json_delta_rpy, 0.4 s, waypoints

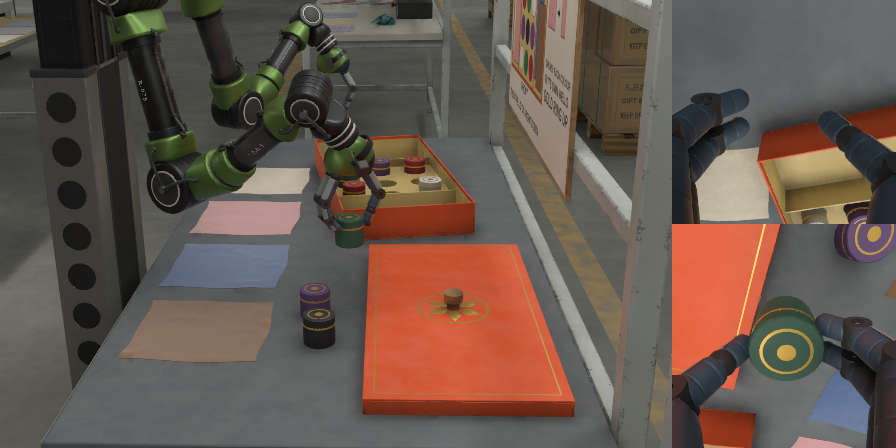R 488 -342 939, 0 -1 -100, -88 -48 0, 44, tips 0 -30 145, 12 30 147, -12 31 147. L 344 579 944, 0 1 -100, 100 -10 0, 50, tips 0 34 145, 12 -33 147, -12 -33 147. Base. Camera 656 -1844 1480, -12 93 -34, 99 12 -2

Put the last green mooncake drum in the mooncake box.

{"right": {"position": {"x": 41.8, "y": 172.0, "z": 0.0}, "rotation": {"roll": 0.5, "pitch": -0.2, "yaw": 17.4}, "grip": 0.23, "thumb": {"thumb_x": 0.0, "thumb_y": 15.2, "thumb_z": -3.5}, "index": {"index_x": 0.0, "index_y": -12.9, "index_z": -2.9}, "middle": {"middle_x": 0.0, "middle_y": -14.0, "middle_z": -3.0}}, "left": {"position": {"x": 0.0, "y": 0.3, "z": -0.2}, "rotation": {"roll": -0.1, "pitch": 0.0, "yaw": 0.0}, "thumb": {"thumb_x": 0.0, "thumb_y": 0.0, "thumb_z": -0.1}, "index": {"index_x": 0.0, "index_y": 0.9, "index_z": -0.5}, "middle": {"middle_x": 0.0, "middle_y": 0.9, "middle_z": -0.5}}}
